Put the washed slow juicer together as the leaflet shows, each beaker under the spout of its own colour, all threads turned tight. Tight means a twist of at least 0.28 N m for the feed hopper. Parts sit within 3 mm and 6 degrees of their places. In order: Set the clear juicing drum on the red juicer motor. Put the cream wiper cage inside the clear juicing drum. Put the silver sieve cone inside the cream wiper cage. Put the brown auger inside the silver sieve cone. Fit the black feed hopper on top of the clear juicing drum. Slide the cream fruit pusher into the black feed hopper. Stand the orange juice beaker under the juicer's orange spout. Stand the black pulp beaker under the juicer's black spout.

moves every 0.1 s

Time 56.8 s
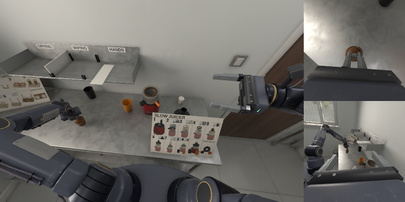C549 R551563317409516537534481592110e575536226 L362675363479593531584500555017e384574282 E506548

L549475502500507500500
L551474503500507500500
L549474502500507500500
L549474502500507500500
L550474501500507500500
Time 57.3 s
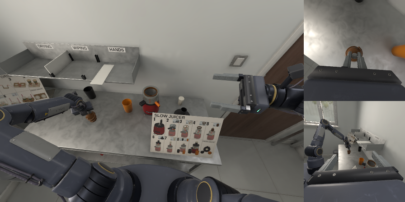C549 R551563317409516537534481592110e575536226 L389661365483593534590501543017e393561282 E506548

L550475502500507499500e513486498
L549475502500507499500e511488499
L548474502500508500500e513488500
L549473502500508500500
L550473502500507500500
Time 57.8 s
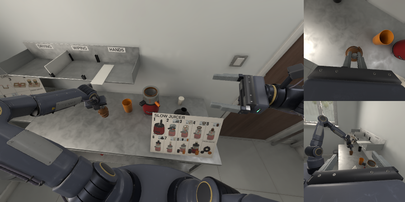C549 R551563317409516537534481592110e575536226 L417648366489593536596500530017e401553282 E506548

L548474502500507500500
L548475503500507500500
L548474504501507500500
L548473505501507500500
L549474506500507499500
